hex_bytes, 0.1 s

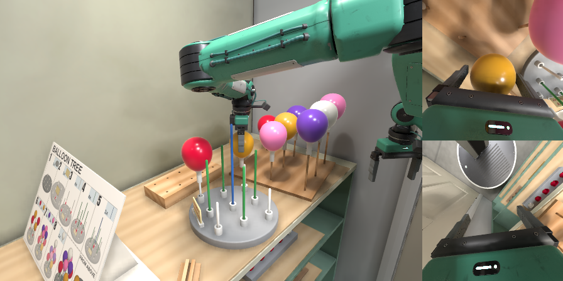R 535 447 709, 0 100 0, -100 0 -1, 110. L 100 423 955, 0 100 0, -14 0 -99, 110. Base. Camera 569, -2 39 92, 100 5 0

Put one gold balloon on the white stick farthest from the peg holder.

8008008008008008000008047FC804800800800388800800800
